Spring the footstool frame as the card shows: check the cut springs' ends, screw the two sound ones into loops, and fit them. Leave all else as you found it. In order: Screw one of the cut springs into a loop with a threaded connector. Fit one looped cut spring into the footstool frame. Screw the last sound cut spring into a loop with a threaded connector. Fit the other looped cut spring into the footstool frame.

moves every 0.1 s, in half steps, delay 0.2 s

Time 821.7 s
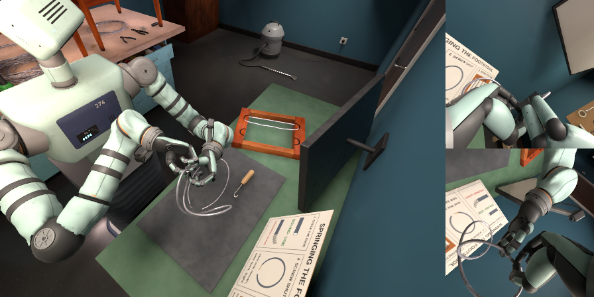C549 R480604326543514411589509544000t514530592i516542592m506537559e414613290 L478611325423485438440485579000t515468591i516458592m506462553e471657426

hold
L498498500500500500500
hold
hold
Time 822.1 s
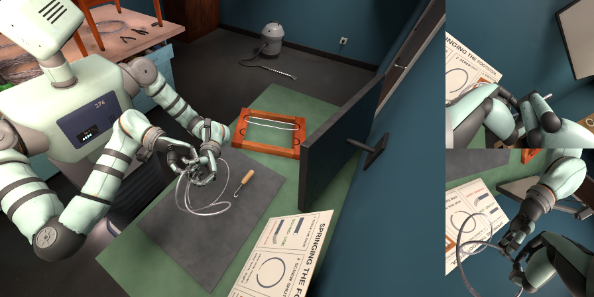C549 R480604325542514410590509544000t514531592i516542592m506537559e414613290 L478611325426485435437484576000t515468591i516458592m506462553e471658426

hold
hold
hold
hold
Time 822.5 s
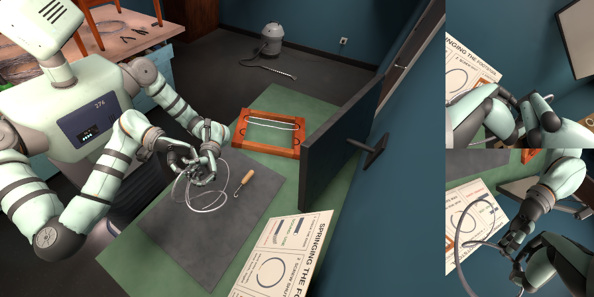C549 R480604325542514410590509544000t514531592i516543592m506537559e414613290 L478611325426485435437485576000t515468591i516458592m506462553e471658426

hold
hold
Rt502509494i501494496
hold
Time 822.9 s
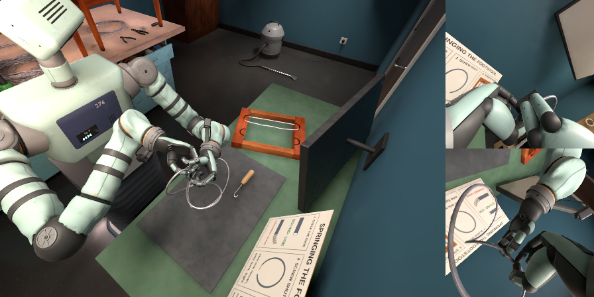C549 R480604325542514410590509544000t514531592i516543593m506537559e414613290 L478611324426485435437485576000t515468591i516458592m506462553e471658426

Rt502510494i502492495
Ri502490494
hold
Rt501510495i503488491m500500499
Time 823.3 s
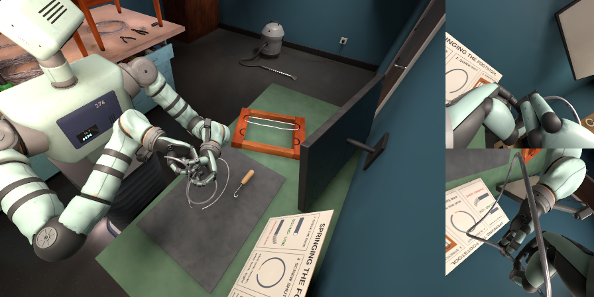C549 R480604325542514410590509544000t515532591i516544594m506537559e414613290 L478611325426485435437485576000t516468590i516458592m506462553e471658426

hold
hold
Rt502512494i503487490
hold
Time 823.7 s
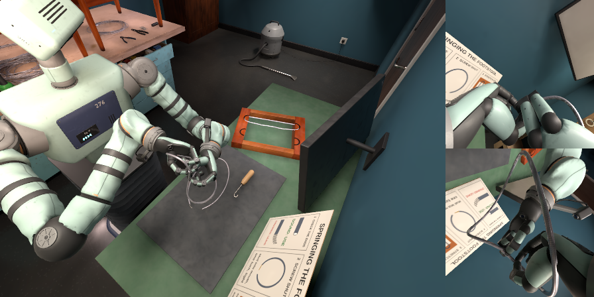C549 R480604325542514410590509544000t514532591i516544594m506537558e414613290 L478611325426485435437485576000t516468590i516458592m506462553e470658426

Rt502513493i504486489m500500499
Ri504485488
hold
Rt502514492i504484487
Rt502512493i503487489
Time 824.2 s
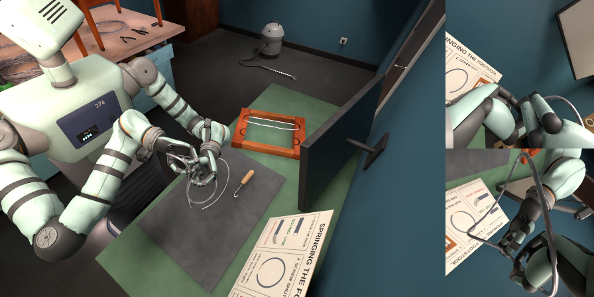C549 R480604325542514410590509544000t514532591i516544594m506537557e414613290 L478611325426485435437484576000t516468590i516458592m506462553e471658426

Rt501505497i501496494m499500502
Rt500497499i499505497m499501503
Rt500494500i499508498
Rt500493501i499508499m500500502
R498498501 Lt504478478i503515490
Rt500498500i500502500m500500501 Lt504481483i502511494m500500499
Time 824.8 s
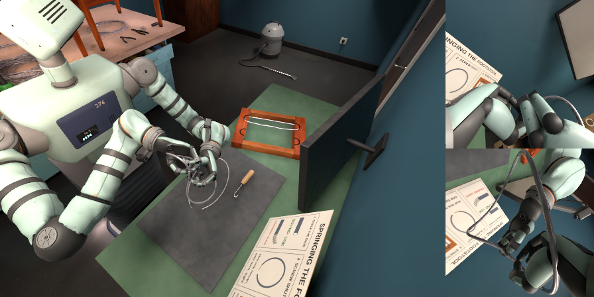C549 R480604325542514410590509544000t515531590i515548591m505538560e414613291 L478611324426485435437484576000t516468590i516458592m506462553e471658426

Rm500500501 Lt503485487i501508496
R496496499 Lt502487490i501506497
R497496497 Li501507497
R497498495m500499501 Li500507496
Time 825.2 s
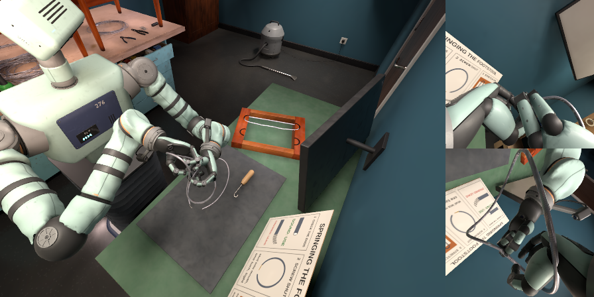C549 R480604326542514410590509544007t515526590i515553591m505537561e414613291 L478611324426485435437484576000t516468590i517458592m506462552e471658426

R497498495
hold
hold
hold
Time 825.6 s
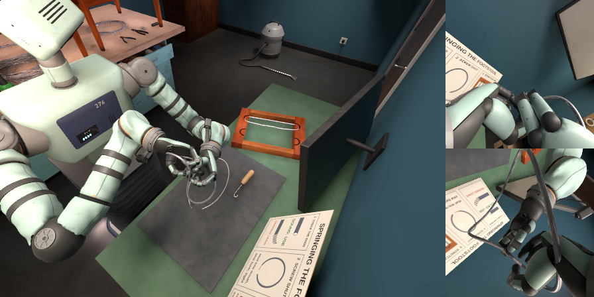C549 R480604325542514410590509544006t514526590i515553591m505536562e413613290 L478611324426485435437484576000t516468590i517458592m506462552e471657426

hold
hold
hold
hold
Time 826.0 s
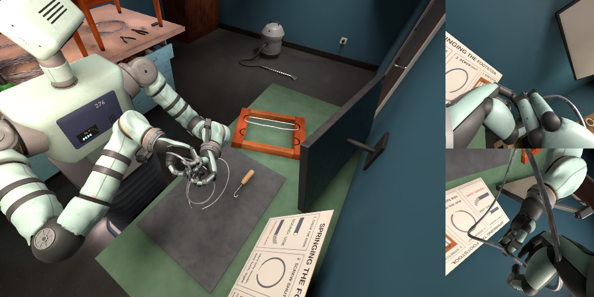C549 R480604325542514410590509544006t514526590i515553591m505536562e413612290 L478611324426485435437484576000t516468590i518458592m506462552e471657426

Rt500503500i500497500
Rt500504500i500495500
Rt500504500
Rt500503500i500495500
Rt500502500i500495500
Rt500502500i501495500
Rt500503500i500501499
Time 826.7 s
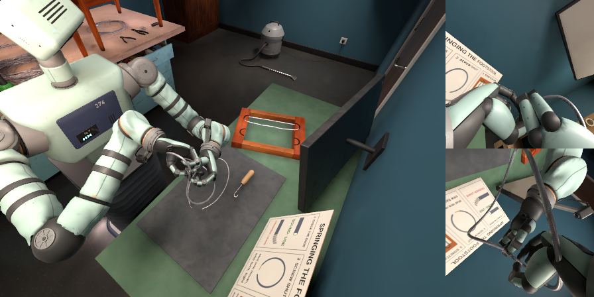C549 R480604325542514410590509544000t515530590i515548592m505536562e413612290 L478611324426485435437484576000t516468590i518458592m506462552e471658426

Rt500504500i500501499
Rt500504500 Lt502485488i500510494m500500501
Rt500504500 Lt502487490i500508496
Rt501503498i501496498
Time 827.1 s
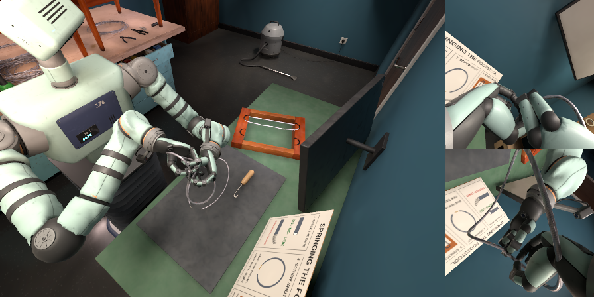C549 R480604325542514410590509544000t515533590i516547592m505536562e413612290 L478611324426485435437484576000t516468590i518458592m506462552e471657426

Ri501495498m500500499
Rt501503497m500500498 Li501507497
hold
Rt501505497i501495497m500500498
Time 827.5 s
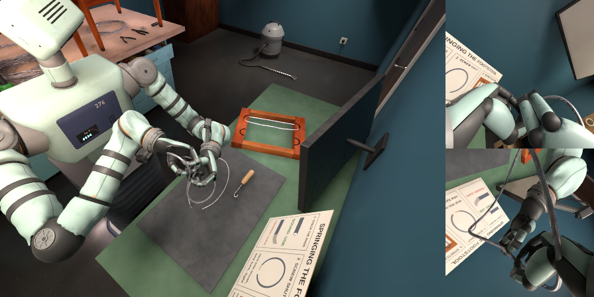C549 R480604325542514410590509544000t515534590i516547591m505536562e413613290 L478611324426485435437484576000t515468590i516458592m506462553e471657426

Ri501494497
Rt501506497m500500498
hold
Rt501507496i501493496
R496498499
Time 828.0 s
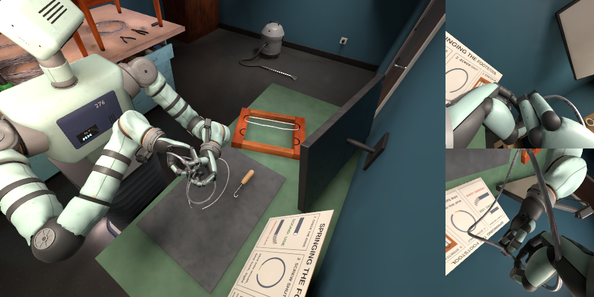C549 R480604325542514410590509544000t515534590i516546591m505536559e413612290 L478611324426485435437484576000t516468590i517458592m506462553e471658426

Rt501509495i501492495
hold
Ri502491494m500501499
Rt501510494i502490494
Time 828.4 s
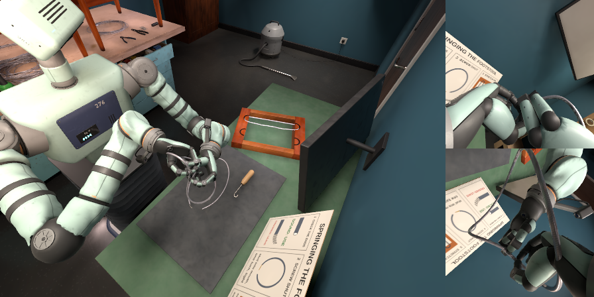C549 R480604324542514410590509544000t515534590i516546591m505536558e413613290 L478611324426485435437484576000t516468590i517458592m506462553e471658426

hold
R494500499503500497500t502511493i502489493m500500499 L498500501505500497500
R492506498512500493500 L498504501512500493500t503486489i501509495
R491510496517500490500t502512492i502488492 L495508503517500490500t503484487i502511493e519484507
R491510496517498488500 L495510503519500490500t503482485i502513491
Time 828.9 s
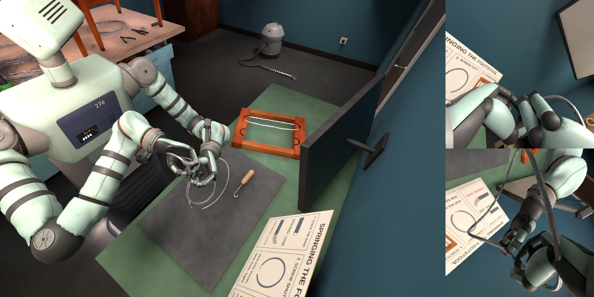C549 R480604324542515411590508544000t515535590i517546592m505537557e413613289 L478612324426486435437484576000t516468590i517458592m506462553e471657426

R491510496517498488500t502513491i502487491m500500499 L496508501519500490500t504480483i503515490
R491510496517500488500 L496508501517500490500t504482485i503512492
R490510498517500488500t502514491i503486491e484510488 L496508501517500490500t504480483i503515490
R490510498517500490500t502515490i503485490 L495508503517500488500t504478481i504517488
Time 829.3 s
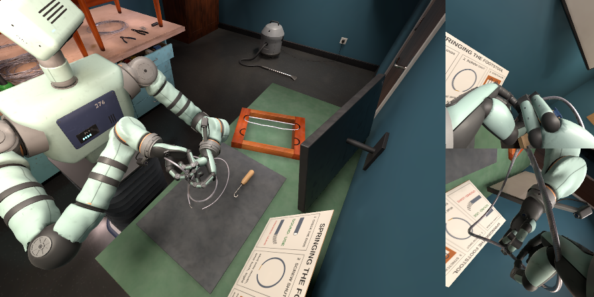C549 R479607323545523413589494544000t515535590i516546592m505537556e410617287 L477615325425501434435478573000t515468590i516458592m506462553e476653428

R490510498517498490500 L495508503517500488500t505477479i505518486
R491510496517498488500t502516489i503484489m500500499 L494508501519500488500
R491510496517500488500 L494508501519500488500
R491510496517500490500t503517488i504483488 L496508501517500488500
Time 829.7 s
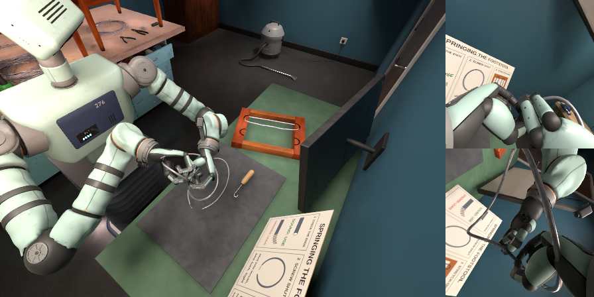C549 R477611323548531418588478543000t515535590i516546592m505537556e405621285 L477618325426518435433474569000t516468591i516458592m506462553e482646430

R491510496517500490500 L496506501517500490500
R490510498517500488500t503518487i504482486 L494506501517500490500
R490510498517500488500 L493506502517500488500
R491510496517498488500t503520486i504482486m500500499 L495506503519500488500
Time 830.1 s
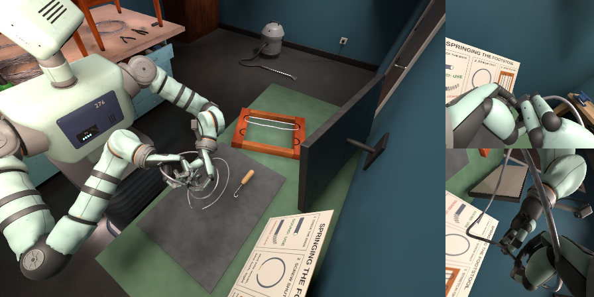C549 R476614322550538422586467539000t515535590i516546592m505537555e403625284 L476621325428531438430471566000t516468591i516458592m506462553e486641430

R491510496517498488500e478508489 L496506501519500488500
R491510496517500490500t504520484i505481485 L496506501517500488500
R491512496515500489500 L494506501517500488500e512474486
R491512496515500487500t504521483i505480484m500501499 L494506501519500488500
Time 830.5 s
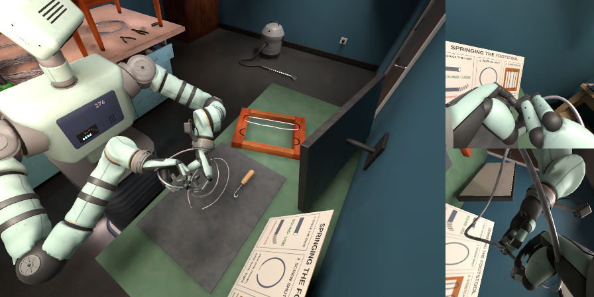C549 R475617321555543428582454534000t515535591i516545591m505537554e398628282 L475623325432546443428469561000t516468591i516458592m506462553e490634429

R491510496517500488500 L494506501519500490500
R491510496517498490500t504522482i505479483 L494506501517500490500
R491510496517498490500 L494506501517500488500
R491510496517500488500 L494504501517500488500
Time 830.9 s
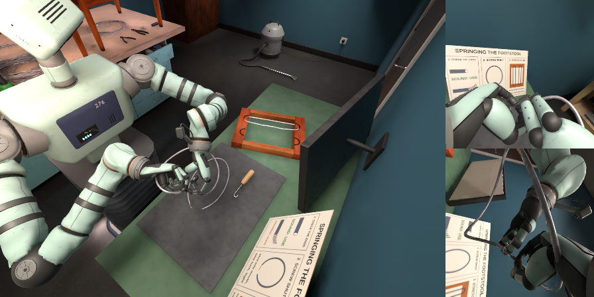C549 R474620321558547434577443527000t515535591i516545591m505538553e394633282 L475626325436559450425467557000t516468591i516458592m506462553e493627427

R491510496517500488500e479512495 L494504501517500488500
R493512496517500488500t504523481i505479482e479510493 L494506501517500488500
R495508497512500493500 L496504501512500493500
R496502499 L498498501507500498500
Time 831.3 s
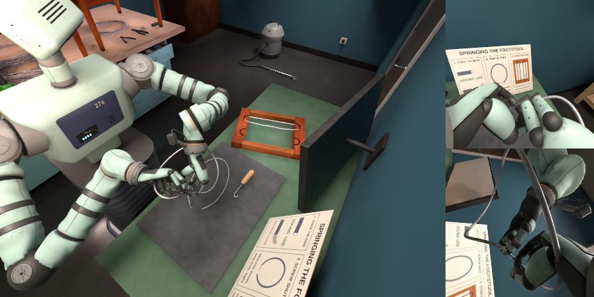C549 R472623320563551441572433519000t515535591i516545591m505538553e389636281 L474628325443571459422467553000t516468591i516458592m506462553e495619423

hold
hold
hold
L500496502498500500500t503482486i503514491
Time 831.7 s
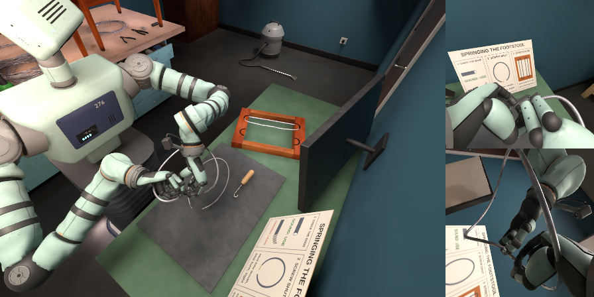C549 R472625320565552444569430515000t515535591i516545591m505538553e387638281 L473629325445575464420466550000t516468591i516458592m506462553e496616421

Lt501494497i501504498
Lt500501500i500499500
Lt500502500
L498496501t500502499i499498500
Lt500503500i499498500
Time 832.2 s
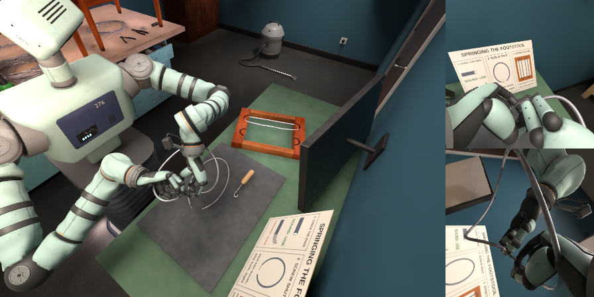C549 R472625320565552444569430515000t515535591i516545591m505538553e387638281 L474629325445575463420467550000t516469591i516457592m506462553e496616421

Lt500506500i499492500m500501502
R498496501500500498500 Li499489499m500501505
Lt499503500m500502506
Li499496500m499501506
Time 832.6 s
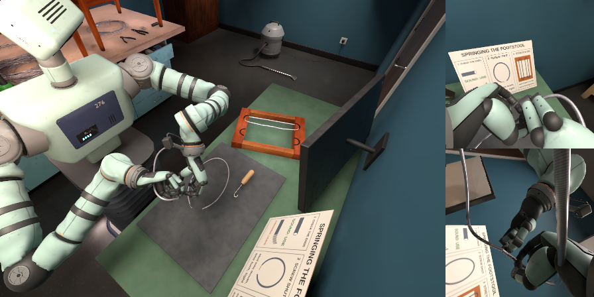C549 R472625319565552444570430516000t514535591i516545591m505538553e387638281 L474629325445575463420467551001t516472591i515454592m506462553e496616421

Li500500501m499500505
Li500501500
Lt500499500
hold
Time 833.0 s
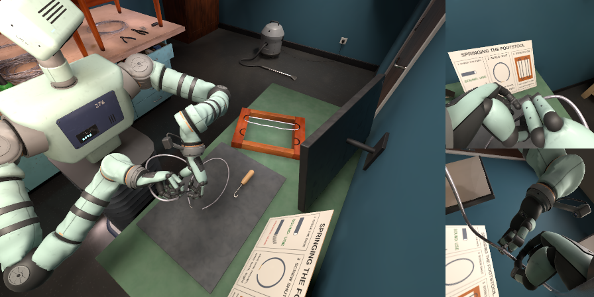C549 R472625319565551444569429516000t514535591i516545591m505538553e387638281 L474629325445575463420467551007t515475591i515446592m505464560e496616421

Li500501500m500500501
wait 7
R498496501498496491500 L498496501504500499500t500502500i500499500
R498496501496490483500 L498494501506502499500
R496496499495490480500 L498492501506502499500
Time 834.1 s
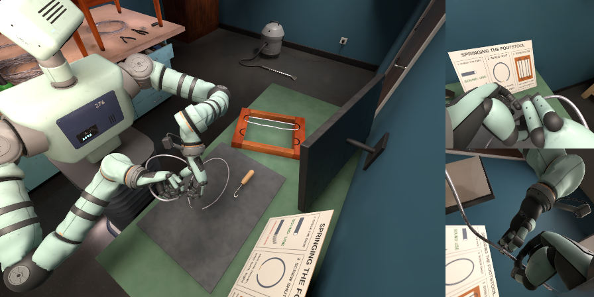C549 R472625320566551444568429516000t514535591i516545591m505538553e387638281 L474629325445575463420467550006t515474591i515447592m505464562e496616421

R496494499495490480500 L498492501506502499500
R496496501495490480500 L498492501506502499500
R498496501495490480500 L498494501506500499500
R498494501495490478500 L498494501506500499500
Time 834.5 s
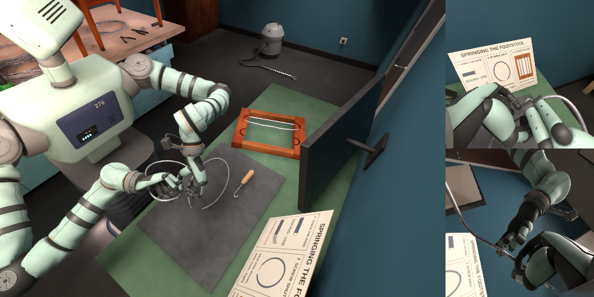C549 R472624320577537448555420524000t513535591i516545591m505538553e382636277 L473628326445577468421464550008t515476591i515446592m505464562e496613420

R498494500495492478500e488494491 L500492502506502499500
R498496500495492478500 L500492502506502499500
R498496501495490480500 L500492502505500497500
R498494501495492480500 L498492501505500497500
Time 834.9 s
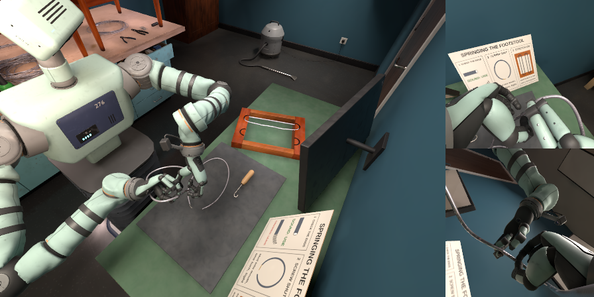C549 R472623319585522452540413530000t513535591i516545591m505538553e378635275 L474628326445579473421462549008t515476591i515446592m505464562e497610418

R498496501495492478500 L498492501506502499500
R498496501495492478500 L498492501506502499500
R498496500495492480500 L500492502506500499500
R498494500495492478500 L500492502507500498500
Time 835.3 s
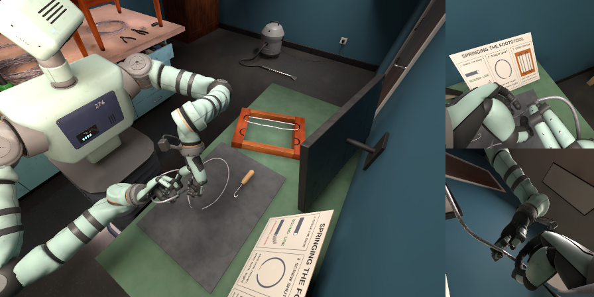C549 R472622320590506458523410536000t513536591i516545591m505538553e376636275 L474627326445580477421461548008t515476591i515446592m505464562e497607416

R498494501493494478500e506498501 L498492501507502498500
R499496504493494480500 L498492501504502499500
R500496502495492480500 L500492502504500499500
R498496501495494478500 L500492502506500499500
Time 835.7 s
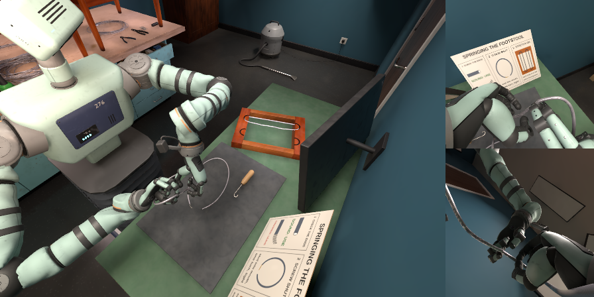C549 R472621320592489463506409541000t513536591i516545591m505538553e376637275 L474625326446582481421459546008t515476591i515446592m505464562e497604415

R498496501495494480500 L498492501506500499500
R498496501497496487500
hold
R500496502t507523480
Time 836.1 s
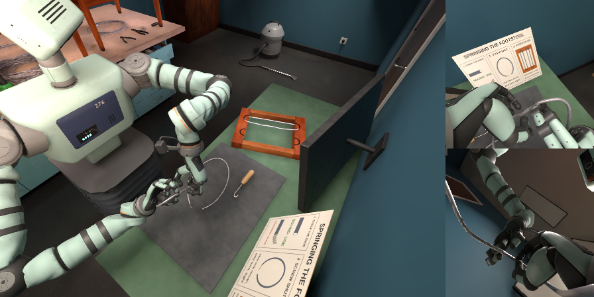C549 R472620320591474468490411545000t512536591i516545591m505538553e377638276 L474624326447583484421458544008t515476591i515446592m505464562e496601413

hold
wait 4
R500496500
hold
hold
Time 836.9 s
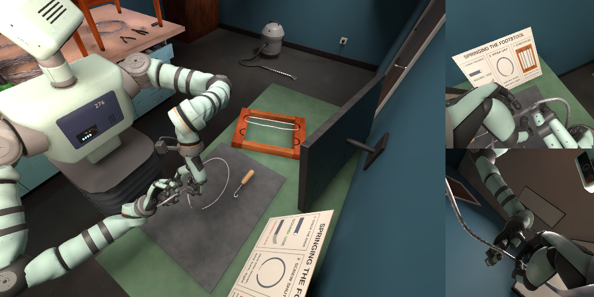C549 R472620320591473468489411545000t513536591i516545591m505538553e378638277 L474625326447583484421458544008t515476591i515446592m505464562e496601413

hold
L500498502494506501500t500499500i500501500
L500500500487512501500
L500500500483514502500
L500500500483514502500
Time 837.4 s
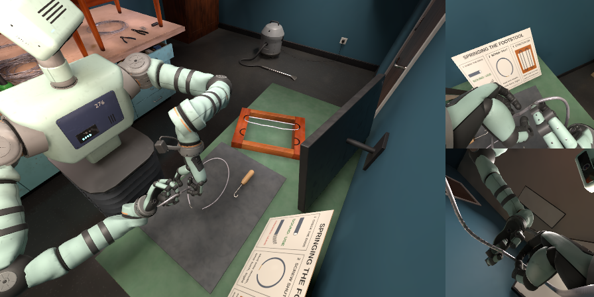C549 R472620320591473468489411545000t513536591i516545591m505538553e378638277 L474625326446583484422458547008t515476591i515446592m505464562e496602414

L500500500485514503500e497536512
L500500498485514503500
L500502498483514502500
L500500500485514503500
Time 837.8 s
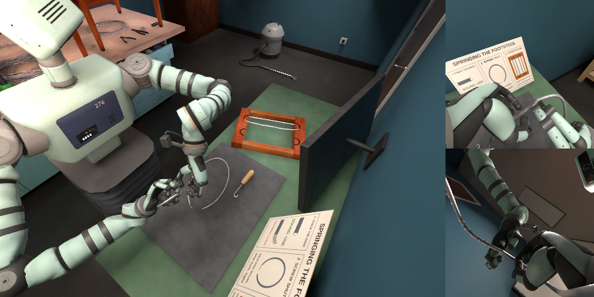C549 R472620320591473468489411545000t513536591i516545591m505538553e378638277 L474625326443580480429463560007t515475591i515447592m505464562e496609417

L500498502491508502500
hold
hold
R498496501t508523480i505479483 Lt500501500
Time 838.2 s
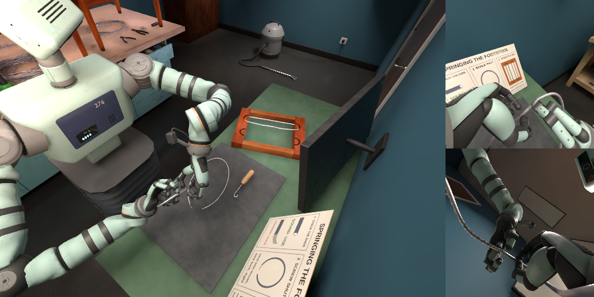C549 R472620320591473468489411545000t513536591i516545591m505538553e378638277 L474626325440576478435469569007t515475591i515447592m505464562e496614419

Lt500499500
L498498501
hold
hold
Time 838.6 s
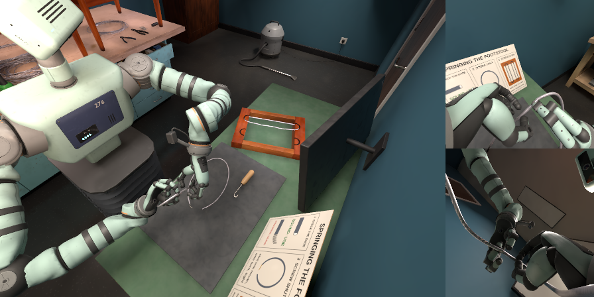C549 R472620320591473468489411545000t513535591i516545592m505538553e378638277 L474626325440576478435469569007t515475591i515447592m505464562e496614420

Lt499498500i500503500
Lt500496500i501505500
Li501505500
Lt500497500i501505500
Lt500498500i500505500
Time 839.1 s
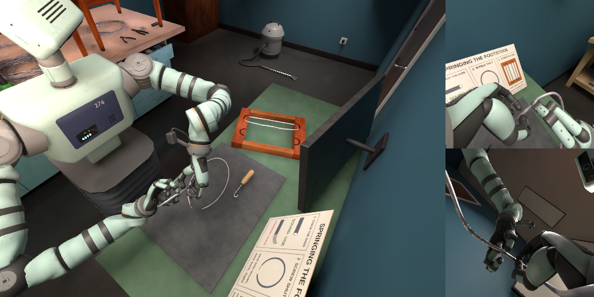C549 R472620320591473468489411545000t513535591i516545592m505538553e378638277 L474626325440576478435469569003t515472591i515450592m505464562e496614420

Lt500497500i500505500
Lt500500499i500502499
Lt501492495i502508494m500500498
Lt502484489i503515488m500500497
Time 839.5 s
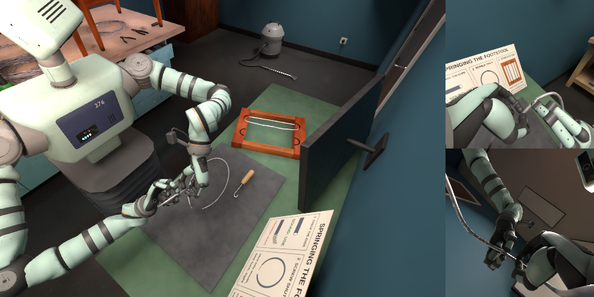C549 R472620320591473468489411545000t513535591i516545592m505538553e378638277 L474626325440576478435469569000t515470591i516455592m505464562e496614420

Lt503479484i504518484
Lt503480485m500500497
Lt504478484i504519484m500500497
hold
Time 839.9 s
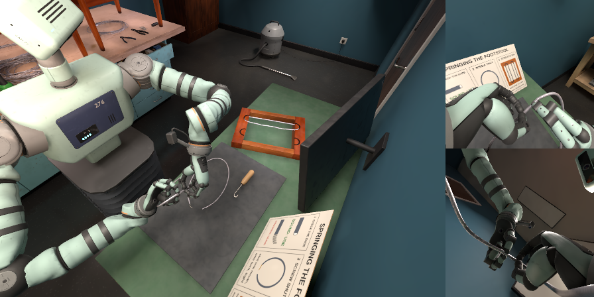C549 R472620320591473468489411545000t513535591i516545592m505538553e378638277 L474626325440576478435469569000t515468590i517456590m505464560e496614420

Lt504478484i505520484m500500497
Lt504477483i505521483
hold
Lt504476482i505521482m500500498
hold
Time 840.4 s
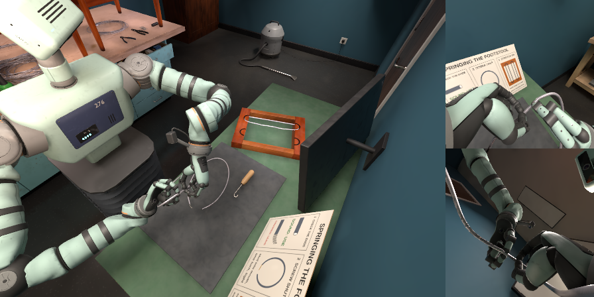C549 R472620320591473468489411545000t513535591i516545592m505538553e378638277 L474626325440576477435469569000t515468590i516457591m505464556e496614420

hold
R500496502503502503500 L496498501496496493500i505521481m500499499
R500496502509504506500 L496498501493492486500
R498496501509506506500t509524479 L495498503493492486500
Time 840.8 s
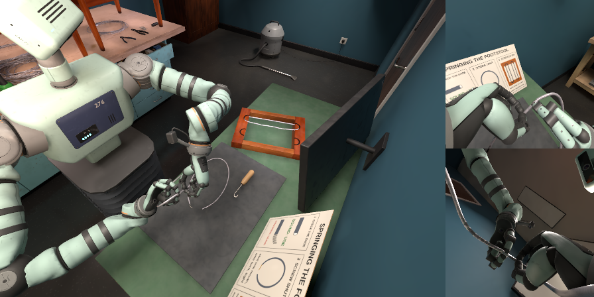C549 R472620320591474467491411544000t513535591i516545592m505538553e378638277 L474626325442577475433471569000t514468591i516457592m505463554e496614420

R497494503509506506500 L495498503493492486500
R500496502509506506500 L495498503493492486500
R500496502509506504500 L496498501493492486500
R500494502509504504500 L496498501491492486500
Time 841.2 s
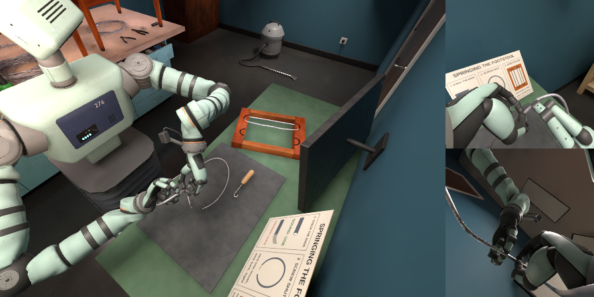C549 R472620320590481462496408539000t513535591i516544592m505538553e377640278 L474626325451581469427481566000t514468591i516457592m505463553e496614421

R500494502509504506500 L495498503491492486500
R500496502509506506500 L495498503494492484500
R500496502509506504500 L496498501494492484500
R500496502509504504500 L496498501491492486500e505484505
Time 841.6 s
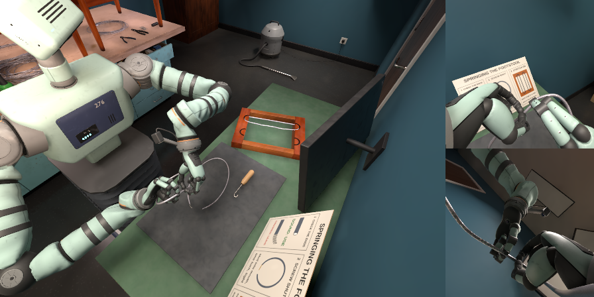C549 R472620320590487458502405532000t513535591i516544592m505538553e377642280 L475626325462584461422493562000t514468591i516457592m505463553e497613423

R498496501507504506500 L496498501491492487500e506474508
L498498501496496493500t504481486i505519484
R500496502502502500500 L498496501t503483489i504517487
Lt503486491i503515489m500500501
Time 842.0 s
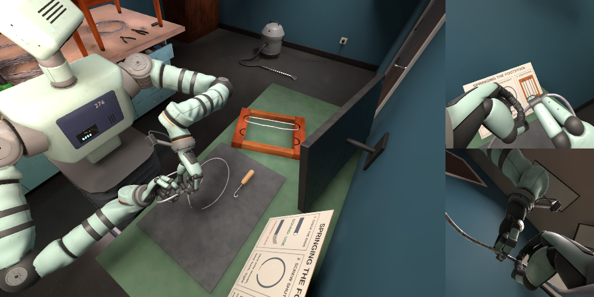C549 R472620320589493454507404527000t513535591i516544592m505538553e378644281 L475625325473585454418505557000t514466590i516457592m505463553e498610424

Lt502488493i503512491m500500502
Lt502491496i502510494
Lt501494498i501507496m500500503
Lt501496499i501505497
Lt501496498m500501503
